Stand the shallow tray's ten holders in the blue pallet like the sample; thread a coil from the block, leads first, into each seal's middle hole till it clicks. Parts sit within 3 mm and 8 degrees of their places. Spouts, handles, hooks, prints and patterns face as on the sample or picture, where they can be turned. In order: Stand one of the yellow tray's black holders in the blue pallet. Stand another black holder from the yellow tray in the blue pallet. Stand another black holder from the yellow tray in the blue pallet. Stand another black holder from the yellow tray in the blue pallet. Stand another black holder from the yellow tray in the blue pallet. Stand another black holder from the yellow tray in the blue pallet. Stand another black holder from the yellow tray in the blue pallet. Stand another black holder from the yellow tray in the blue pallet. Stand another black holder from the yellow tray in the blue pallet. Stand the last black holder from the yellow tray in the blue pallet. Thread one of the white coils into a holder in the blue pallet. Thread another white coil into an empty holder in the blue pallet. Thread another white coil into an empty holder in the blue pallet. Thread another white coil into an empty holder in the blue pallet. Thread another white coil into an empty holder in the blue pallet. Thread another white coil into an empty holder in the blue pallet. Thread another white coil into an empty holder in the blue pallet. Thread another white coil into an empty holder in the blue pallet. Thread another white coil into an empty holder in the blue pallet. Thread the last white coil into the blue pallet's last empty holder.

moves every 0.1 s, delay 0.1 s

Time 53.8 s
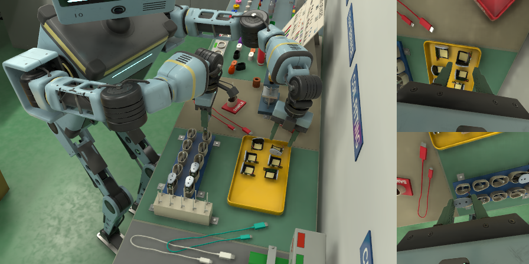C542 R507710489499600499478499402040e459647429 L564717475481598504592519465049e547657545

R501518499e503506502 L497515500
R500514499 L498511500
R499511500 L498508500
R499508500 L499506501
R500504499500500500510 L499504501500500500485
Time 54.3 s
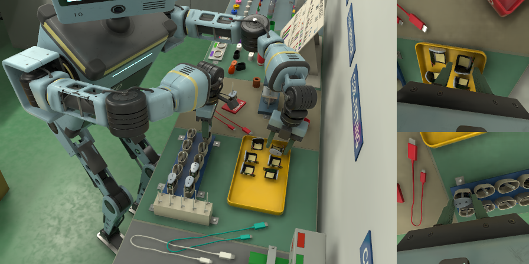C542 R507719488499600499478499402040e460650429 L563725475481598503592519465049e547659545

R500502499500500500505
hold
hold
R500499501 L501499500
R500491501 L501495499
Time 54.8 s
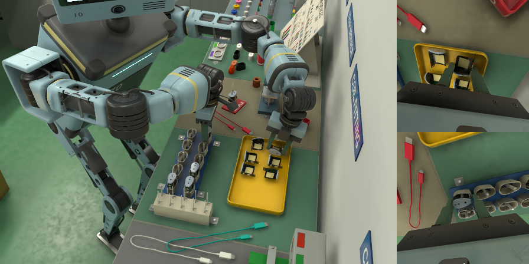C542 R507720488499600499478499402045e460650429 L563725475481598503592519465039e547660545

R500483500500499500500 L502489499
R500476499501490498500 L503482499
R501474499503480495491 L503476499498501501500
R501475499504474494500 L499469496493504505500
R502477497504472493500e489494488 L493465493489507508500
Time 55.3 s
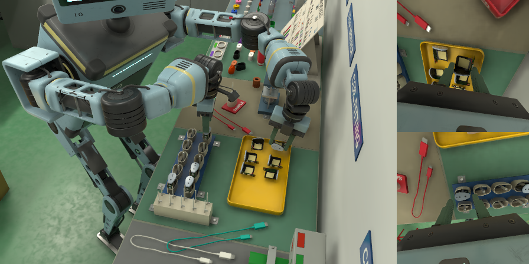C542 R507709488504600503499503400038e456646425 L564716474479598501591519463039e547656546

R502478495503471492500e486494485 L485466490487508509500
R501479492502471491500 L477469489486508509500
R501480490502471490500 L472473488485508508500
R502481489501471490500 L469477487485508508500
R502483487500472489500 L467479487485508508500
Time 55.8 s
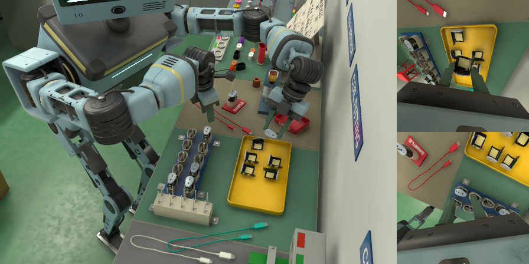C542 R508697484516598513552503415036e449646417 L553699469463591480581520445039e550654554

R502484485500472489500e483502484 L466480487484508508500
R502485484499472489500 L466479486484507507500
R502485484498472487500 L467479487484507506500e502503510
R502486483497473487500 L468479487483506506500
R502486483496473487500 L469479488484506505500
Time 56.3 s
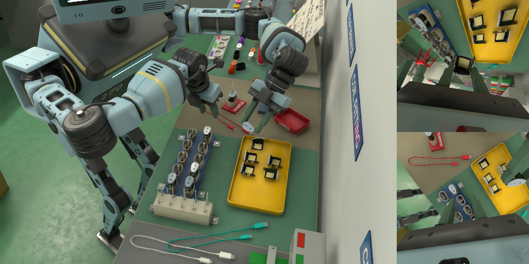C542 R510687475529593524589483458036e439649408 L532686461447574458569509428039e551657559

R502485483496473486500 L474483490487505504500
R502486483496473485500e482505488 L479487492490503503500
R502486483495474484500e482504488 L485491494
R502485483494475484500e484509490 L490493497498500501500
R502485483493475484500e486511491 L493496498
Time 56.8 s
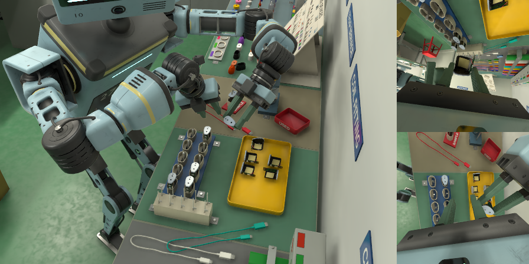C542 R511680466539586533591458503036e430653401 L522679457442565451565500424039e551659560

R502485483492476483500e486509492 L496498498
R502486483492477483500e485509492 L497499499
R503486483493478484500e488507494 L498497499
R505489483494484488500
R507492483496491492500
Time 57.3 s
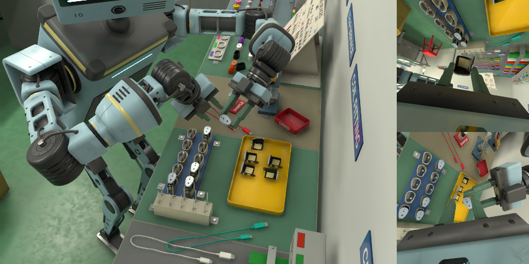C542 R512672457548578541564438544036e423657398 L520678456442564450565500424039e551658559

R507498491498496496500
R507505499
R505506503
R502504502
R501502500
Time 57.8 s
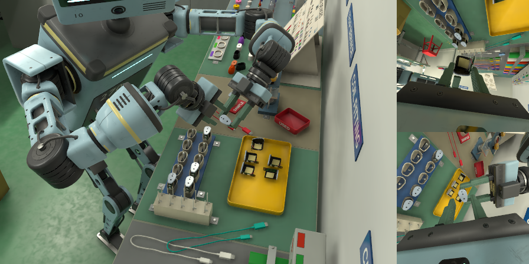C542 R516672454549576542558436550036e424658398 L520678456442564450565500424039e551658559

L499500500
hold
hold
hold
R504506504500498500500
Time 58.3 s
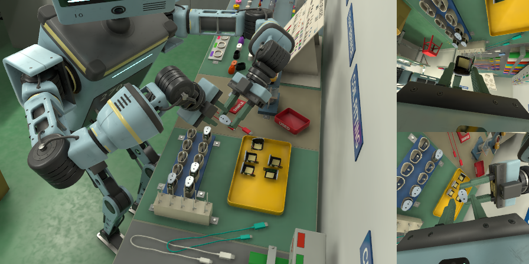C542 R516673454549577541558436550036e424659398 L520678456442564450565500424039e551658559

R508512507499497499500
R509513507499497499500
R507511506500498499500
R505508504500499499500
R504505503
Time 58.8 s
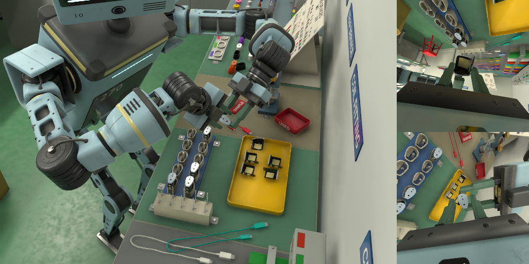C542 R520679457549576543555435553036e428662400 L520678456442564450565500424039e551658559

R503503502
R501503501500500500481
hold
R500500500
R500500500
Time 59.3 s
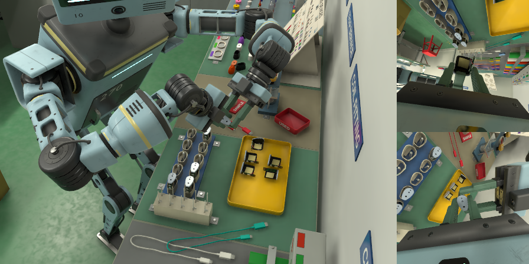C542 R520680458549576543555435553022e428663400 L520678456442564450565500424039e551658559

L501500500500500500511
R500500500500500500494
hold
hold
R499501500 L501499501
R493506498500501501500 L506494506
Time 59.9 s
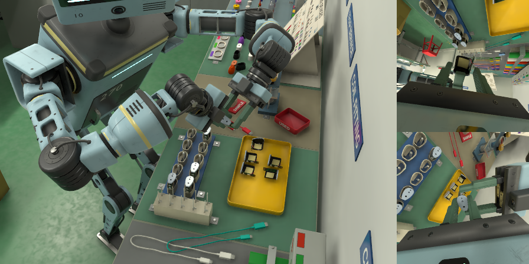C542 R520680458549576543555435553022e428663400 L520678456442564450565500424050e551658559

R487512498500502503500 L512490511501500499500
R483514509500508509500e497492499 L517498517507496495500
R480513523499514516500 L520510520513492491500
R479511534498518520500 L520521523517489488500
R479510537497521522500 L520529524520486486500
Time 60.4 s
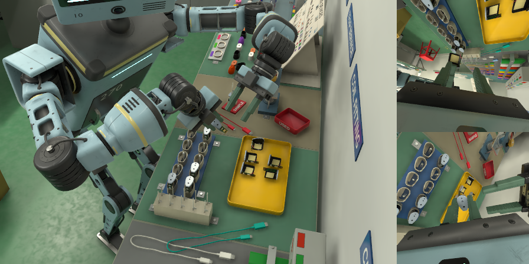C542 R512686464541584535573447543022e430658401 L528679464452576456571504430050e551652565

R480509537496522522500 L520531523520484485500
R479509537496523521500 L520531523520483483500e496479502
R480511537494524519500 L520531522518483482500
R480514535493525518500e531478532 L519530521517483482500
R483522529492525517500 L518531520515483482500
